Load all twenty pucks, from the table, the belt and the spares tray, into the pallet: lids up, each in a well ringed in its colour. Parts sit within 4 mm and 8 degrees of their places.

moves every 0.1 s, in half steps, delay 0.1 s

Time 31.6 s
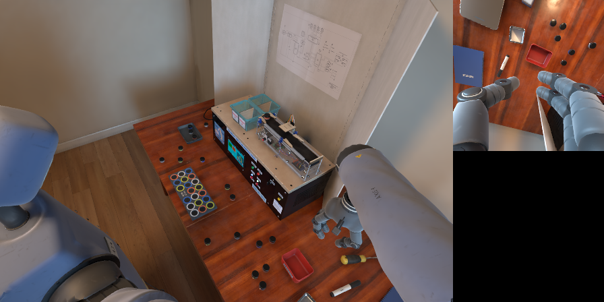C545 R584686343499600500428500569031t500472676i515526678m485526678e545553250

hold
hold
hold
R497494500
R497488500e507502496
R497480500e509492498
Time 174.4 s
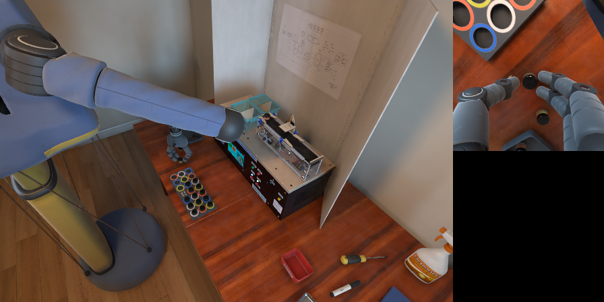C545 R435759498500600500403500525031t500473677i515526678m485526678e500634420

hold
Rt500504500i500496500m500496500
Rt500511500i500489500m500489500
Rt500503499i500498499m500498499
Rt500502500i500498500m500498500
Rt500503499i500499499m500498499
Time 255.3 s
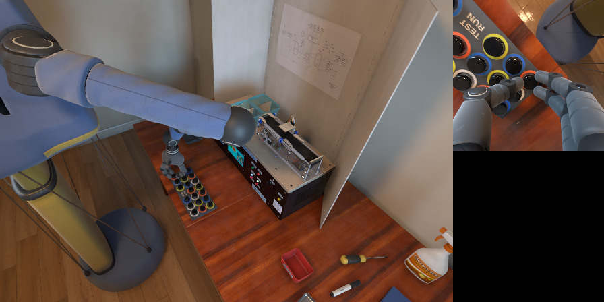C545 R432757465491600501404491526017t500480676i515520678m485520678e505616396

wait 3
Rt500503499i500497499m500496499
Rt500501500i500499500m500499500
Rt500499500i500501500m500501500
R498498502t500497500i500503500m500503500
Rt500496500i500504500m500504500
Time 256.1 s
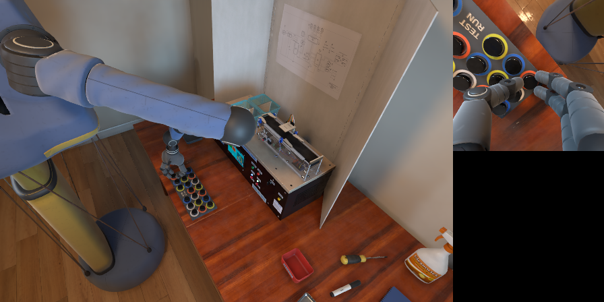C545 R432757465490600501404491526019t500480676i515521678m485522678e505616396

Rt500491500i500507500m500507500
Rt500490501i500505500m500505500
Rt500491501
Rt500493501
Rt500494501
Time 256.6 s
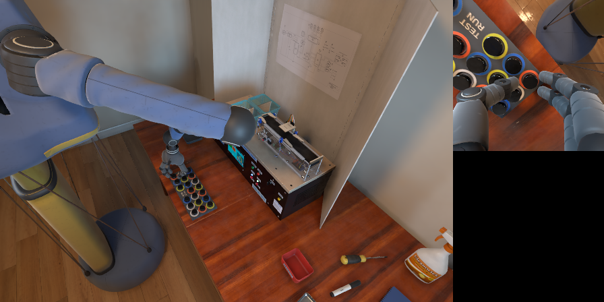C545 R432757465490600501404491526034t500471676i515528678m485528678e505616397

R498498500
hold
R498490500
R498474500t500498501
R494450503
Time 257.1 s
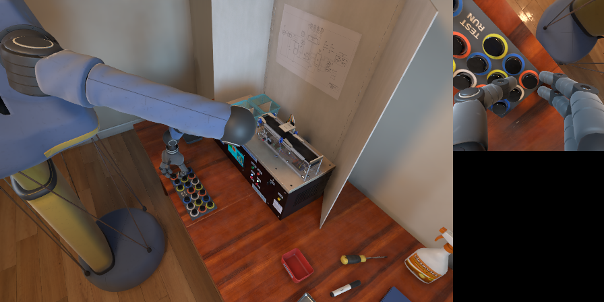C545 R432756465490600501404491526039t500467677i515528678m485528678e506615396

R486424512501500496500t500503500e513458512
R475408525499500494500e516454546
R460408541499500492500t500503499e515458587
R451418554497500492500
R446426562497500492500
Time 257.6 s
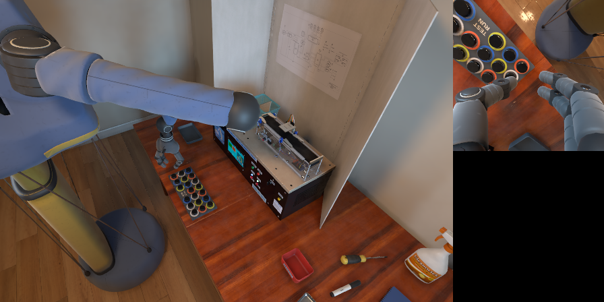C545 R427737470494600502404494526037t500469677i515528678m485528678e508606406

R448440558497500492500
R458456543499500494500
R473472525499500496500
hold
R496496501
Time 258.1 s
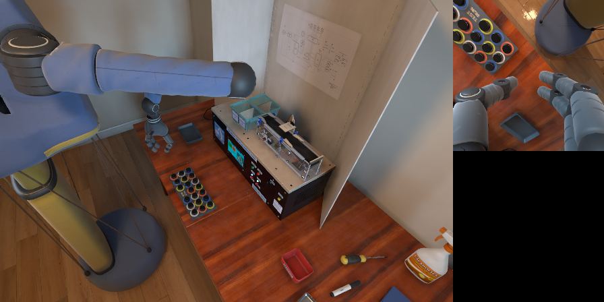C545 R417724482500600501404500527036t500470676i515528678m485528678e507601436

hold
hold
hold
hold
R496498501
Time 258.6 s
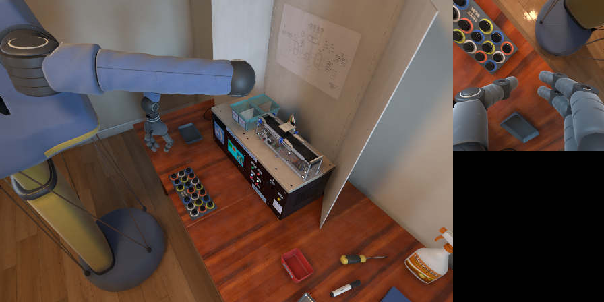C545 R417723482500600500404500526036t500470676i515528678m485528678e507600438

R498500502
R498500502e503494492
hold
hold
hold
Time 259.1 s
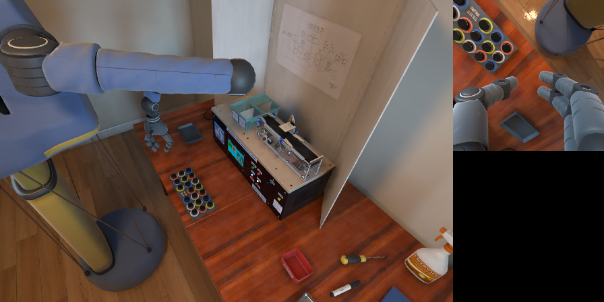C545 R417724483500600500404500526036t500470676i515528678m485528678e507600438

hold
hold
hold
hold
hold
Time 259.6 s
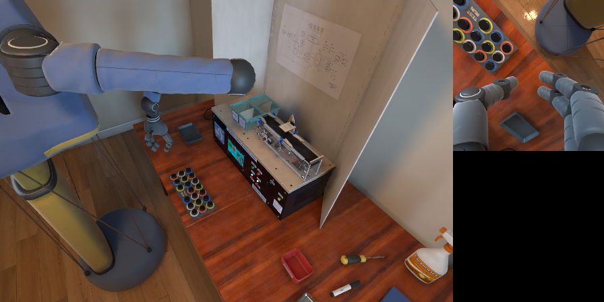C545 R417724483500600500404500526036t500470676i515528678m485528678e507600438

hold
hold
hold
hold
hold
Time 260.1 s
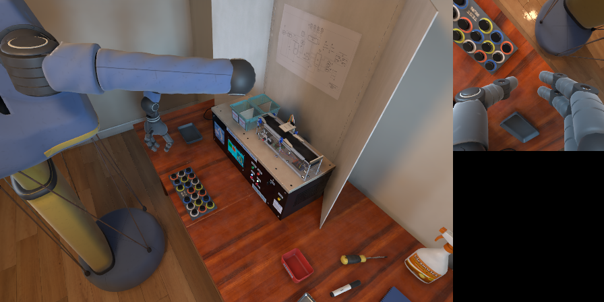C545 R417724483500600500404500526036t500470676i515528678m485528678e507600438

done
